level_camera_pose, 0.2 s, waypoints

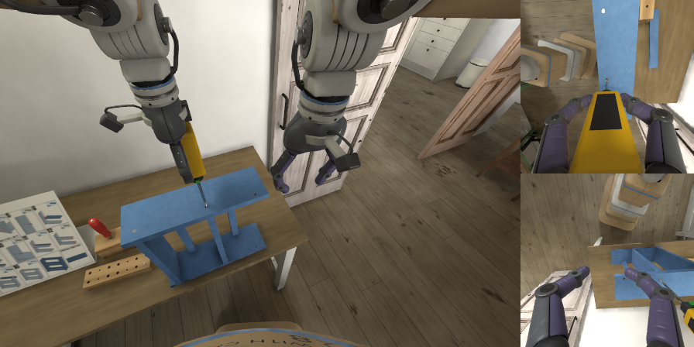R 79 301 245, 0 100 0, -96 0 -28, 52, tips 0 -35 146, 0 34 147. L -147 305 288, 0 100 0, -39 0 92, 34, tips 0 25 145, 0 -26 145. Base. Camera 813, 0 75 66, 100 0 0
R520575311500600500404500472052t500500500i500500500 L463576322500600500461500592034t500500500i500500500 B500500500

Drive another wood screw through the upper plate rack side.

L463578322500600500462500592020t500463481i500552469
